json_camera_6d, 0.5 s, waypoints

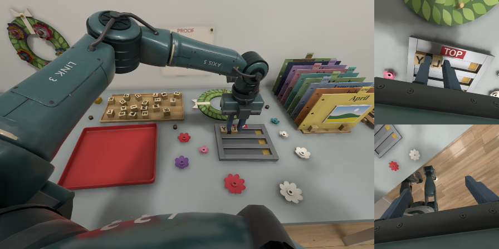R 355 6 139, 0 70 71, 93 26 -25, 110. L 157 7 553, 1 69 72, 100 0 -1, 25. Base. Head 21 46. Camera 1238, 0 -70 -71
{"right": {"position": [0.355, 0.006, 0.139], "rotation": [0.359, -0.667, 0.653, 0.933, 0.257, -0.251], "gripper": 0.110}, "left": {"position": [0.157, 0.007, 0.553], "rotation": [0.006, -0.723, 0.691, 1.000, -0.002, -0.010], "gripper": 0.025}, "base": [0.000, 0.000, 0.000], "head": [0.368, 0.796]}

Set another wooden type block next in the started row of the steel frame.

{"right": {"position": [0.354, 0.006, 0.138], "rotation": [0.359, -0.667, 0.653, 0.933, 0.257, -0.251], "gripper": 0.110}, "left": {"position": [0.127, -0.016, 0.545], "rotation": [-0.026, -0.717, 0.697, 1.000, -0.024, 0.012], "gripper": 0.025}, "base": [0.000, 0.000, 0.000], "head": [0.365, 0.795]}
